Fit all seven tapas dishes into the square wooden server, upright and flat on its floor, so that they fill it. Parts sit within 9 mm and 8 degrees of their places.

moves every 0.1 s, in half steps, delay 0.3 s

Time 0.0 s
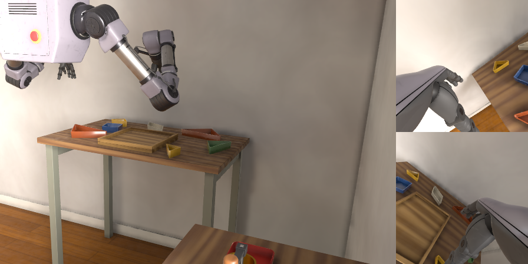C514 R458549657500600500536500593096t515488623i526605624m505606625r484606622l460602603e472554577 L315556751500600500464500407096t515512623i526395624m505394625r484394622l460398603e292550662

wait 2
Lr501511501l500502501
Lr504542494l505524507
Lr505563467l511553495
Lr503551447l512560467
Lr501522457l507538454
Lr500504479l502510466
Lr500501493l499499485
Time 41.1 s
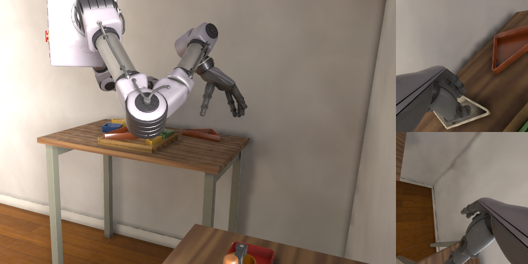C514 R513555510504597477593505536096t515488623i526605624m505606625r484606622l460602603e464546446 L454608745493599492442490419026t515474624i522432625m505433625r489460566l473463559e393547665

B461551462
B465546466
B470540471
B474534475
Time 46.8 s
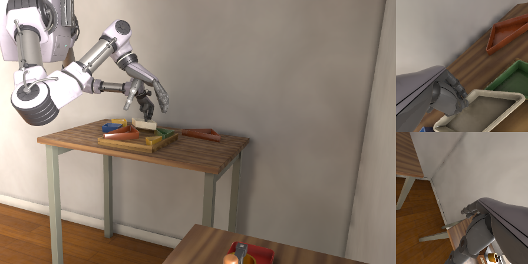C514 R463555517499597476599505516096t515488623i526605624m505606625r484606622l460602603e401546465 L435609725494599487454486412000t515460624i521446625m505448625r488458556l472461551e347554688

L500526500
L500520500
L500516500
L500508500
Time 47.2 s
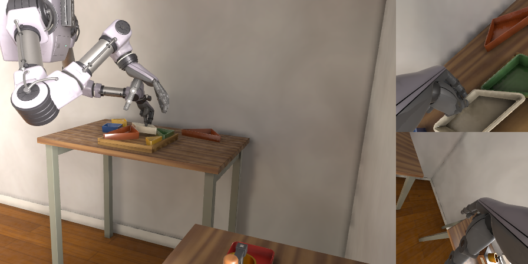C514 R463555517499597476599505516096t515488623i526605624m505606625r484606622l460602603e401546465 L435615725494599487454486412000t515460624i521446625m505448625r488458556l472461551e348558685

L500506500
hold
hold
hold
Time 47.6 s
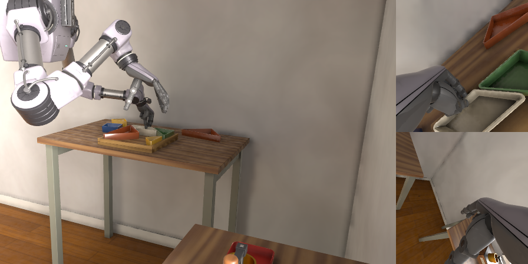C514 R463555517499597476599505516096t515488623i526605624m505606625r484606622l460602603e401546465 L435617725494599487454486412000t515460624i521447625m505448625r488458556l472461551e349559683

L498504500t502481493i499510496m500508496
Lt500501500i500501500m500501500
Li500499500m500499500
L498502500
L500500500t500499499i500498500m500498500
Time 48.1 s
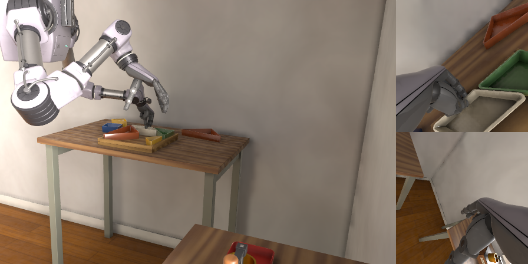C514 R463555517499597476599505516096t515488623i526605624m505606625r484606622l460602603e401546465 L436617725494599487454486412000t515461624i521446625m505448625r488458556l472461551e349559683

L500496502
L500488500t500503500i500495500m500495500
L500478502t500508500i501492500m500490500r500501505l500501504
L496464506500498500500t500511500i501489500m500488500r500502506l500502506
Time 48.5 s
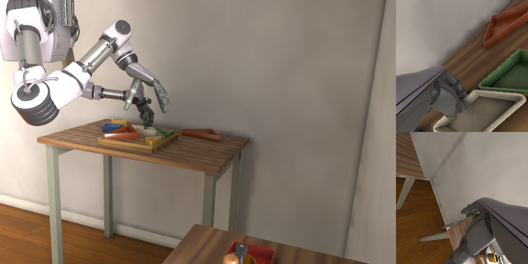C514 R463555517499597476599505516096t515488623i526605624m505606625r484606622l460602603e401546465 L435617725494599487454486412003t515464624i521445625m505446625r488458556l472461551e349559683

L489452515500496500500t500508500m500491500r500502506l500501506
L473456532500490502500t500503500r500501505l500500504
L460464551500482500500l500500503
L442480570500476500500r500500503
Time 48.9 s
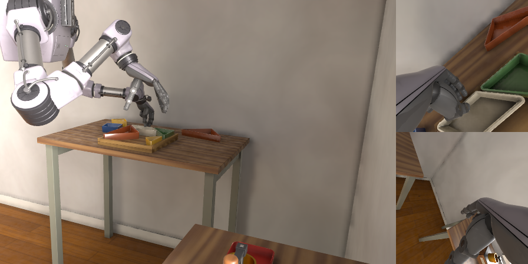C514 R463555517499597476599505516096t515488623i526605624m505606625r484606622l460602603e401546465 L435612726494599487455486412022t515472624i522435625m505436625r489460561l473462556e346554688

L429492585500470500500
L418498598500466502500
L418498602500464500500
L415498604500462500500
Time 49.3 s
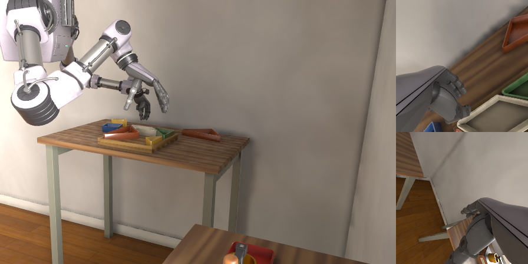C514 R463555517499597476599505516096t515488623i526605624m505606625r484606622l460602603e401546465 L426606737496599487467486407026t515473624i522433625m505433625r489460566l473462559e339538702

L418498602502464500500
L418500602502464502500
L418500600500464502500
L418504600500464500500
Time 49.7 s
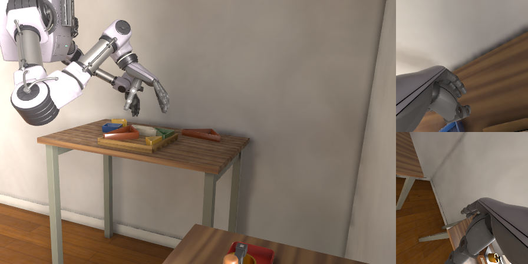C514 R463555517499597476599505516096t515488623i526605624m505606625r484606622l460602603e401546465 L409606758499599486492486401026t515473624i522433625m505433625r489460566l473462559e337518712

L424512592502468500500
L434524575502472500500
L452532554502480502500
L469528536502488502500
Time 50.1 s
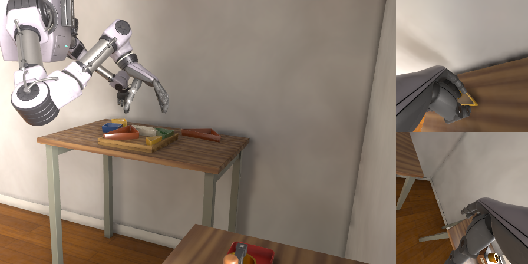C514 R463555517499597476599505516096t515488623i526605624m505606625r484606622l460602603e401546465 L393606779503599486517486403026t515473624i522433625m505433625r489460566l473462559e339519712

L487522517500492502500
L496512506
hold
hold
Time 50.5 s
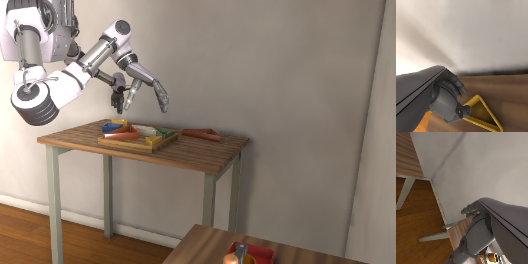C514 R463555517499597476599505516096t515488623i526605624m505606625r484606622l460602603e401546465 L384611790504599487530486406026t515473624i522433625m505433625r489460566l473462559e345530708

hold
L500510498t500498500i500503500m500503500
L500522498t500496500i500505500m500504500
L500532498502502498500m500504500
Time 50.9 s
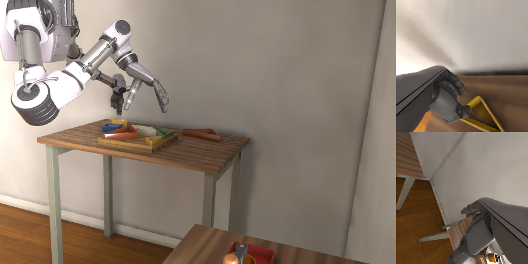C514 R463555517499597476599505516096t515488623i526605624m505606625r484606622l460602603e401546465 L383612790504599487531486406026t515473624i522433625m505433625r489460566l473462559e346531708

L500534498t500497500i500505500m500504500
L498530500t500497500i500505500m500504500
L500526500i500505500m500504500
L500518500t500497500i500505500m500504500
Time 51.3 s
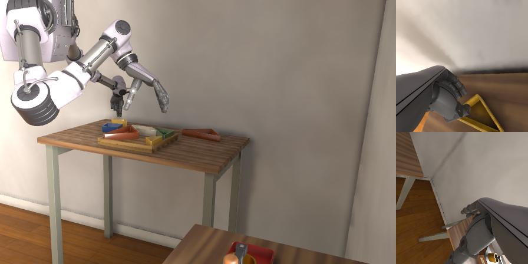C514 R463555517499597476599505516096t515488623i526605624m505606625r484606622l460602603e401546465 L383617790504599487530487406018t515470624i522437625m505437625r489460566l473462559e349536705

L500510500t500497500i500505500m500505500
L500504500t500497500i499505500m500505500
Lt500497500i499506499m500505500
Lt500497500i500501499m500505500
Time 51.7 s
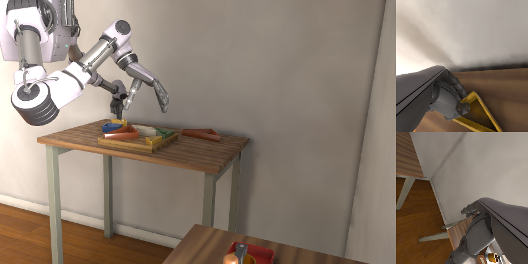C514 R463555517499597476599505516096t515488623i526605624m505606625r484606622l460602603e401546465 L383621790505599487530487405009t515467624i521443625m505442625r489460566l473462559e353539703

L500502500t500499500
Lt501487496i499507498m500505497r500500499l500500499
Lt503473488i499515494m500511493r500500497l500500497
Lt505464480i498520491m500515489
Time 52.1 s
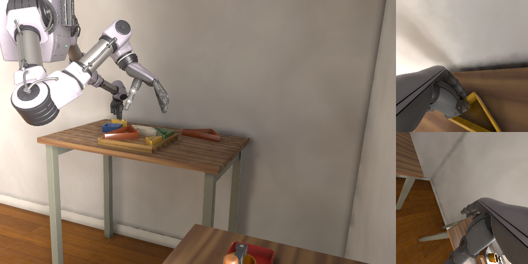C514 R463555517499597476599505516096t515488623i526605624m505606625r484606622l460602603e401546465 L383622790505599488530487405003t515465624i521447625m505448626r489460566l473462559e354540703

Lt505465481m500515490r500500497
L500498500i498520490m500516490r500500497l500500498
L500490500r500500497l500500498
L500476500r500500497l500500498
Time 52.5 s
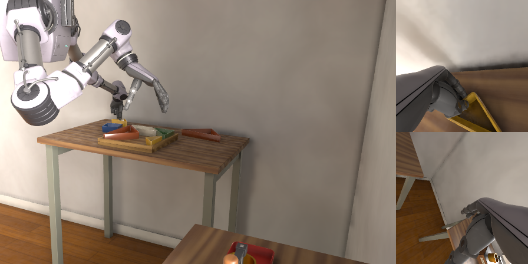C514 R463555517499597476599505516096t515488623i526605624m505606625r484606622l460602603e401546465 L383622790505599488530487405000t515462623i521448625m505449624r489460563l473462557e354540703

L500454502i498521490r500499497l500499498
L506436502500506500500
L524428506498520500500m500516491r500499498l500499498
L544430507498536500500
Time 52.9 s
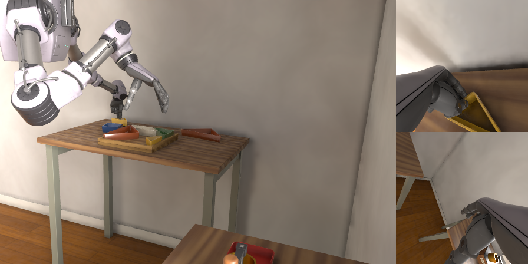C514 R463555517499597476599505516096t515488623i526605624m505606625r484606622l460602603e401546465 L383619790505599488530487406000t515462623i521448625m505449624r489460560l473462554e349536705

L559446491498554500500r500499498l500499498
L563468465500570500500
L567488445498582500500
L571498439498588500500
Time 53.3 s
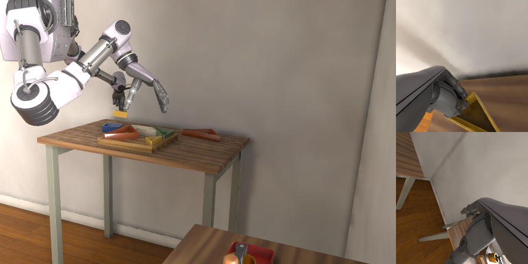C514 R463555517499597476599505516096t515488623i526605624m505606625r484606622l460602603e401546465 L389605791502599487513487402000t515462623i521448625m505449625r488459557l473461552e342522712

L575500438498590500500
L575500438498592500500
L577498438498592498500
L575498442500590498500
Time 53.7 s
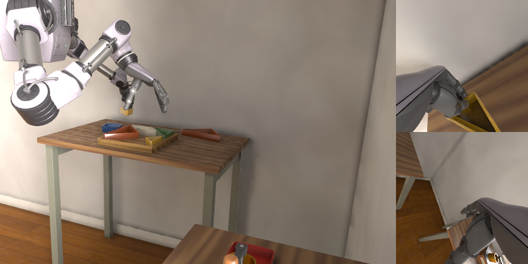C514 R463555517499597476599505516096t515488623i526605624m505606625r484606622l460602603e401546465 L403603780494599488457486411000t515462623i521448625m505449625r488458556l472460551e340513715

L575498440500590500500
L573500438498590500500
L575500438498592500500
L575500438500594500500
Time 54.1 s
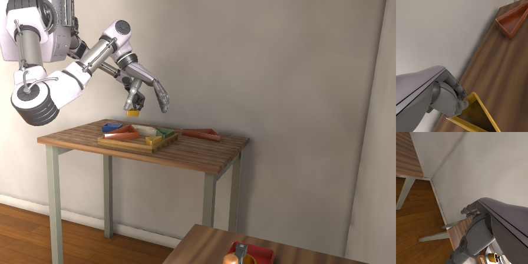C514 R463555517499597476599505516096t515488623i526605624m505606625r484606622l460602603e401546465 L417603767488599494412486454000t515462623i521448625m505449625r488458556l472460551e344519713

L573500440500590500500
L571500439500590500500
L569498435500588500500t506466482i498522489m500515491r500499500l500499500
L565498435500586500500
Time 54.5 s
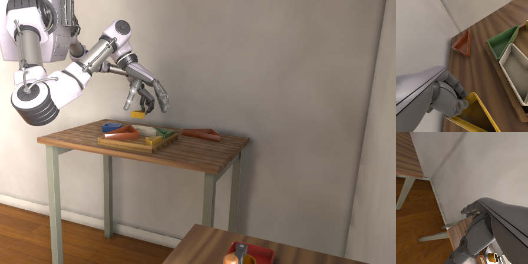C514 R463555517499597476599505516096t515488623i526605624m505606625r484606622l460602603e401546465 L433603754486599502402486517000t515462623i521448625m505449625r488458556l472460551e359533708

L551500440500572500500
L538504447500558500500
L517510459502536502500
L507512468502520502500
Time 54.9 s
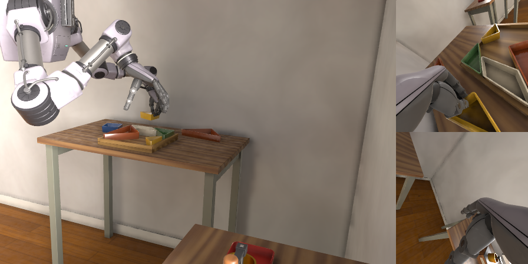C514 R463555517499597476599505516096t515488623i526605624m505606625r484606622l460602603e401546465 L446603741491599509430487570000t515462623i521449625m505449625r488457556l472460551e382538700

L499508486
hold
hold
L500500500
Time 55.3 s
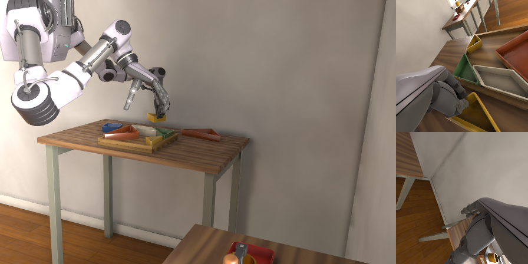C514 R463555517499597476599505516096t515488623i526605624m505606625r484606622l460602603e401546465 L450604733493599512448486584000t515462623i521449625m505449625r488457556l472460551e386541696

hold
B499499500
B493496495
B480491486
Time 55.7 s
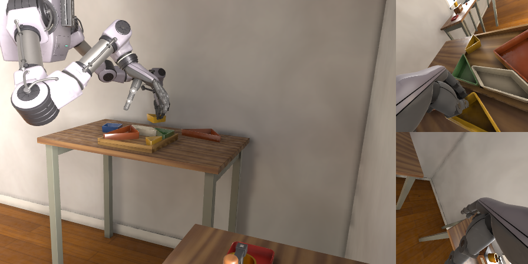C514 R463555517499597476599505516096t515488623i526605624m505606625r484606622l460602603e401546465 L450605733493599512448486584000t515462623i521449625m505449625r488457556l472460551e386541696

B466486476
B453482469
B445478463
Lt506466482i498523488m500514492 B443477461
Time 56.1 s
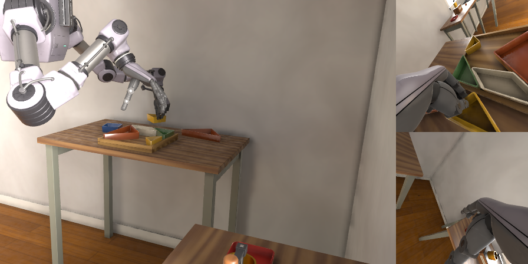C514 R457555512499597476599505514096t515488623i526605624m505606625r484606622l460602603e391546459 L450604728493599512450486585000t515462623i521449625m505449625r488457556l472460551e384541691

B444478462
B452481467
B462485474
B476490483
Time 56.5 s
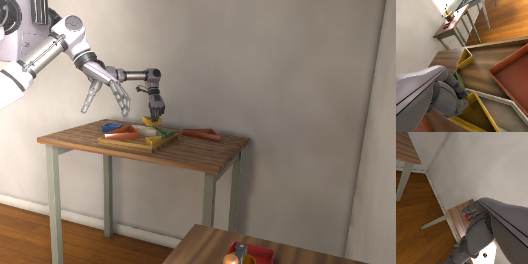C514 R428555490496597476600505503096t515488623i526605624m505606625r484606622l460602603e356546445 L444605705494599512459486590000t515462623i521449625m505449625r488457556l472460551e374541676

hold
hold
hold
hold
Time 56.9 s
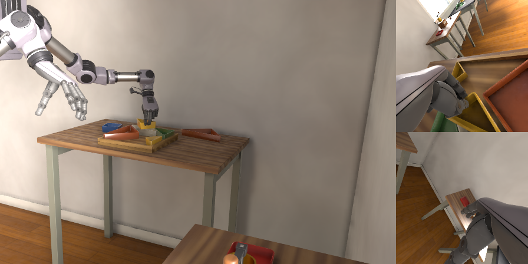C514 R408555477495597477600505497096t515488623i526605624m505606625r484606622l460602603e338546438 L438605692495599513465486593000t515462623i521449625m505449625r488457556l472460551e369541668

hold
hold
hold
hold
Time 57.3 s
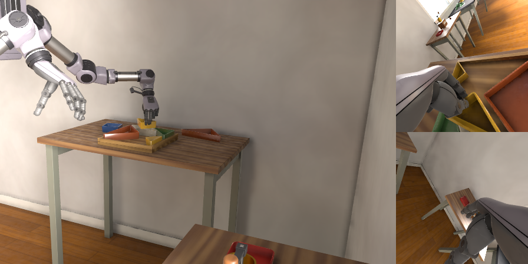C514 R410555478495597477600505497096t515488623i526605624m505606625r484606622l460602603e339546439 L439605693495599513465486593000t515462623i521449625m505449625r488457556l472460551e369541669

hold
L498500494 B501502500
L497498488 B502506500
L493498483 B503510500
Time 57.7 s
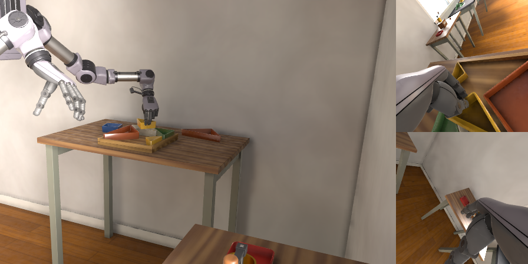C514 R410555478495597477600505497096t515488623i526605624m505606625r484606622l460602603e339546439 L439605693495599513465486593000t515462623i521449625m505449625r488457556l472460551e369541669

L491498481 B503512500
L492500477 B503512500
L494500477 B503511500
L495500482i498524487 B503509500
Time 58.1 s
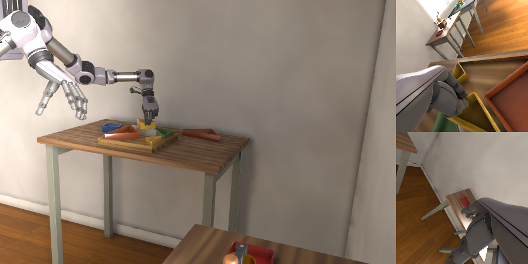C514 R411555481495597477600505497096t515488623i526605624m505606625r484606622l460602603e340546442 L439605693495599513465486593000t515462623i521449625m505449625r488457556l472460551e366543673

L495500490 B502506500
hold
L498500496
L500500498
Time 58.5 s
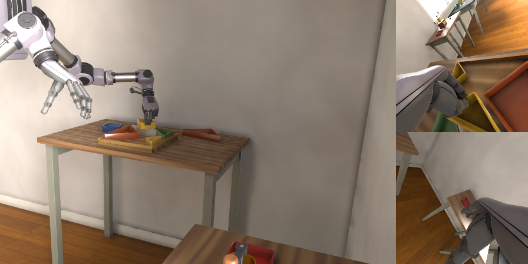C514 R412555485495597477600505497096t515488623i526605624m505606625r484606622l460602603e342546446 L439605693495599513465486593000t515462623i521449625m505449625r488457556l472460551e364544677

hold
hold
hold
L498506504494500502500
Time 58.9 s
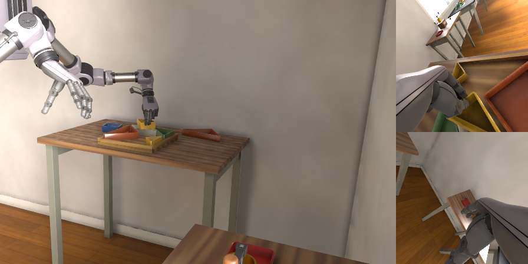C514 R412555485495597477600505497096t515488623i526605624m505606625r484606622l460602603e342546446 L439605692495599513465486593000t515462623i521449625m505449625r488457556l472460551e364544677

L498514506488498501500
L498522506488498501500
L500530502
L500532500498500500500
L500532500m500513493
